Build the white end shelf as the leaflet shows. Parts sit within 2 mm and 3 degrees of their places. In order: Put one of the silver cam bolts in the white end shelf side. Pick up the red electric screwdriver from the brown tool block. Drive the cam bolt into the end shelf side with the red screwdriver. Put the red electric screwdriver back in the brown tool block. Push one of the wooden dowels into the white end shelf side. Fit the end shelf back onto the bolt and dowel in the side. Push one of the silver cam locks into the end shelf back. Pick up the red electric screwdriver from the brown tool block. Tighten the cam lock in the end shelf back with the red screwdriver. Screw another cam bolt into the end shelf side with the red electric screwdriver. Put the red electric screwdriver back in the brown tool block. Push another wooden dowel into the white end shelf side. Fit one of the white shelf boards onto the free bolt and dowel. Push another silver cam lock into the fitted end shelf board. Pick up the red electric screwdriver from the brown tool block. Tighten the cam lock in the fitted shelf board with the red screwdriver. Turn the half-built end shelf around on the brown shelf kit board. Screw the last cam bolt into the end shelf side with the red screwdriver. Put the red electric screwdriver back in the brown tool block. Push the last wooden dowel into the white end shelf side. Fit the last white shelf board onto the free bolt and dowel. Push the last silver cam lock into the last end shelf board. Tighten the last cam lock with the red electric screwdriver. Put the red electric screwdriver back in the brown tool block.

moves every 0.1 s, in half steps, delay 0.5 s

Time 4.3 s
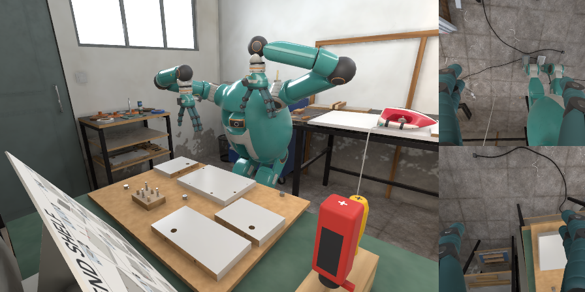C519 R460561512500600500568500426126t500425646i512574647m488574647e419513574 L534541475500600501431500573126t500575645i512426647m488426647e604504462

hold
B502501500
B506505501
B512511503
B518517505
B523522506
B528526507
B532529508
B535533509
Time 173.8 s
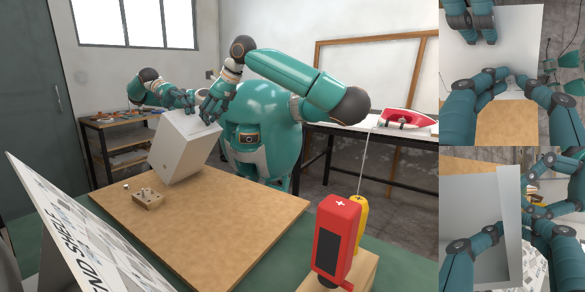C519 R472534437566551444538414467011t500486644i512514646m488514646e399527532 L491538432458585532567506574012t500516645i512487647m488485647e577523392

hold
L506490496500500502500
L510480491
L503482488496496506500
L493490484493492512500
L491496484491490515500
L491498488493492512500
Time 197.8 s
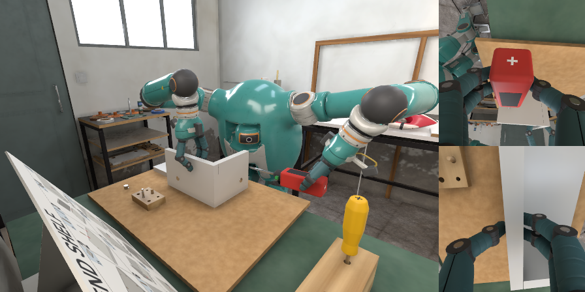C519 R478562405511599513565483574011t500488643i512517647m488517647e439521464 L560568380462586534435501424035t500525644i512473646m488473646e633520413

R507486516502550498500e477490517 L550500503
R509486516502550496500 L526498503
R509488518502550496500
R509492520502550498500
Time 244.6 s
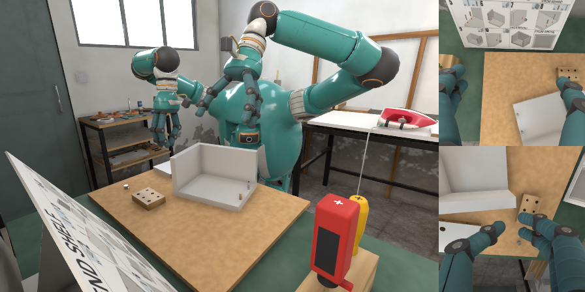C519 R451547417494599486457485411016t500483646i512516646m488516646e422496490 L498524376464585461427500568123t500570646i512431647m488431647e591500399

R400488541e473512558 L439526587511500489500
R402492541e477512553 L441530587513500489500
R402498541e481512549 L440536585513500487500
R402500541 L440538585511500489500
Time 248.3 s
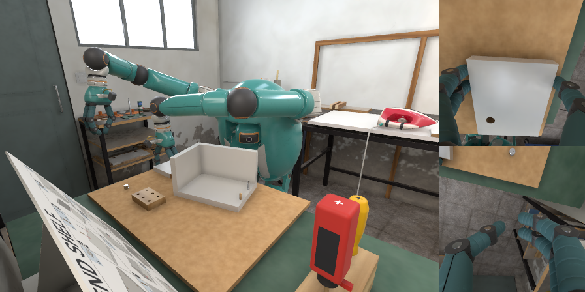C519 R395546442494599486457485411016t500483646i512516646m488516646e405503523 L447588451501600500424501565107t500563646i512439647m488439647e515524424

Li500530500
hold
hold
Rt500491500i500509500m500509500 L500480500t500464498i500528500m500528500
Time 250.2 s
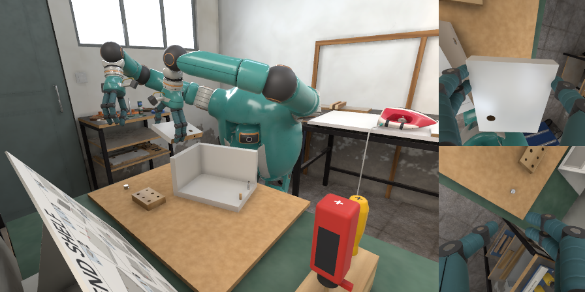C519 R419534441513591461503460408036t500473646i512526646m488526646e405503535 L458541431469592526430460559104t500561646i512440647m488440647e546511402

R591480487476452493500e501496480 L505526490509500510500
R585490483476454495500e499502474
R565504485482464495500
R541510486486474497500
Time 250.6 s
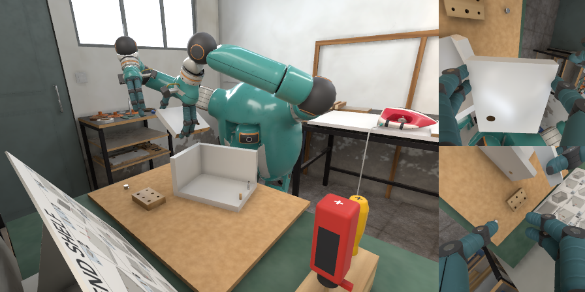C519 R437527440529583453529445421036t500473646i512526646m488526646e405503536 L467536416451577541442436550104t500560646i512440647m488440647e565522393

R520510491
R506502496498496498500
R500500500
hold
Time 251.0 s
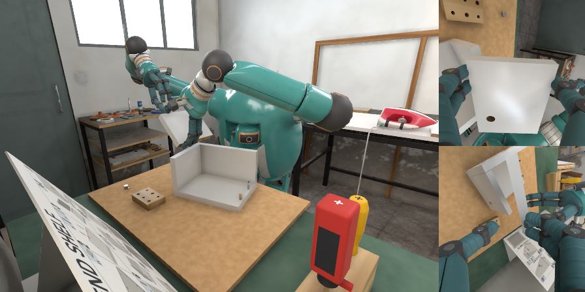C519 R458523437549573453551431448036t500473646i512526646m488526646e405503531 L468540414446571545446430546104t500560646i512440647m488440647e568526392

R502504500
R510516493496498502500 Lt500473500i500522502m500521501
R517530485494494504500
R521534481
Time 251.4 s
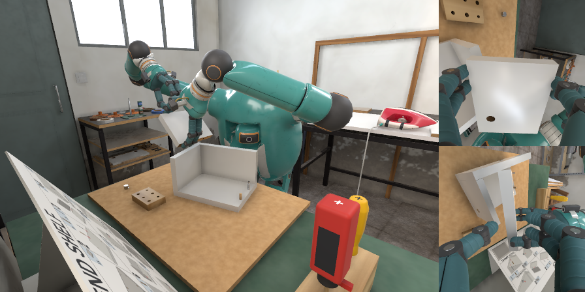C519 R461524435553571453553429454036t500473646i512526646m488526646e404504529 L468540414447571545446430546104t500560646i512440647m488440647e568526392

R523534479498498500500
R523532481
R521526483
R511516489
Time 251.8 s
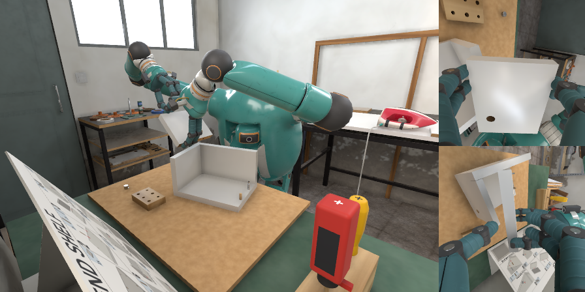C519 R462526434553570453554429455036t500473646i512526646m488526646e404505528 L468540414447571545446430546104t500560646i512439647m488440647e568526392

hold
R500500500
hold
Rt500504500i500497500m500496500
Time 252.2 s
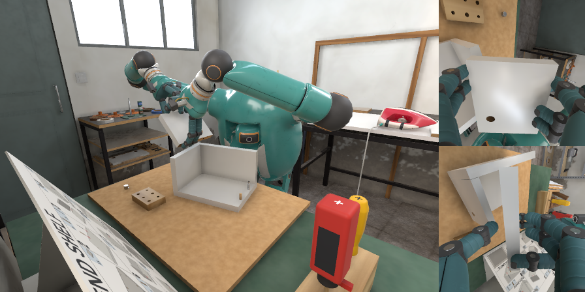C519 R468534430553570453556429457036t500473646i512526646m488526646e404507523 L468540414447571545446430546104t500560646i512439647m488439647e568526392

Rt500512500i500489500m500488500
Rt500512500i500489500
Rt500511500i500489500m500489500
Ri500495500m500495500
Rt500506498i500497499m500496499
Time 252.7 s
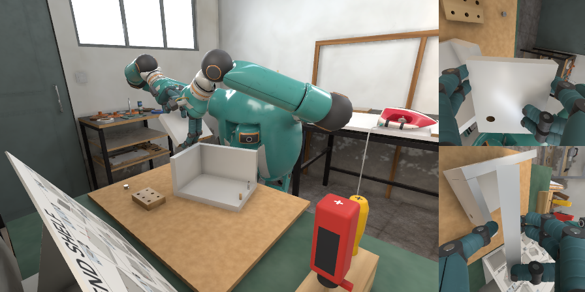C519 R468535429553570453556429457036t500473646i512526646m488526646e404507522 L468540414447571545446430546104t500560646i512439647m488439647e568526392

Rt500517491i500489495m500487494
Rt500526485i500481491m500480490
Rt500523488i500483493m500481492
Rt500524487i500482492m500480491
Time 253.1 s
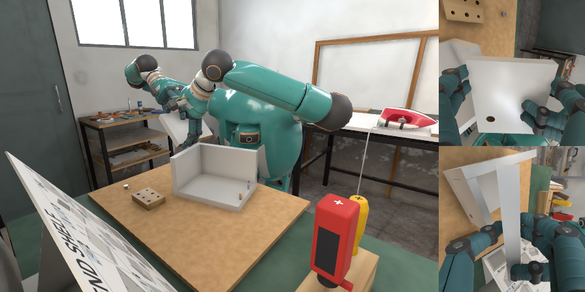C519 R468535429553570453556429457015t500484647i512516647m488516647e404507522 L468540414447571545446430546104t500560646i512439647m488439647e568526392

Rt500525487i500480492m500479491
Ri500480491
hold
L500500500t500479501i500518502m500517501
Lt500493501i500506501m500506501
Lt500501500i500499500m500499500
Lt500502500i500498500m500498500
Lt500503500i500497500m500497500
Lt500503500i500496500m500496500
Lt500506500i500495500m500494500
Li500497500m500497500
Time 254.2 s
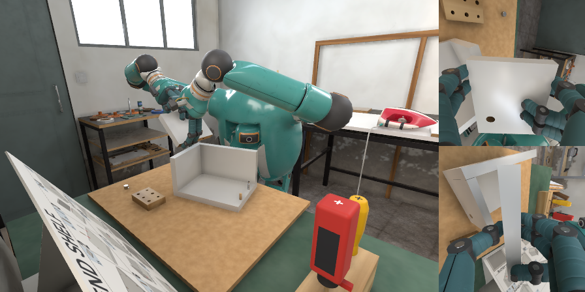C519 R468535429553570453556429457012t500486645i512515646m488515647e404507522 L468540414447571545446430546106t500562646i512438647m488438647e568526392

hold
hold
hold
hold
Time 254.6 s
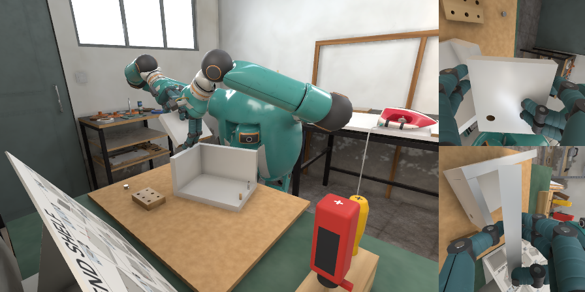C519 R468535429553570453556429457012t500486645i512515646m488515647e404507522 L468540414447571546446430546118t500568646i512433647m488432647e568526392

L502498500
L512484491
L521470481
L527466477
L525470479
L513482489
hold
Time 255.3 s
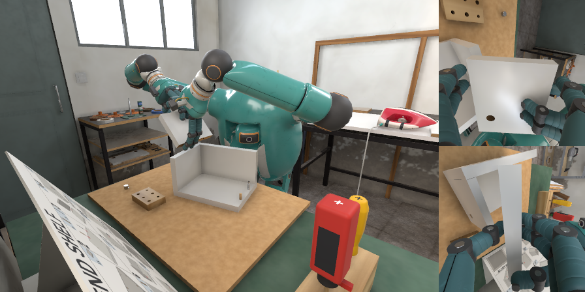C519 R468535429553570453556429457012t500486645i512515646m488515647e404507522 L468539414447571546446430546121t500570646i512432647m488432647e568525392

L500500500
hold
B500500499
B502499491
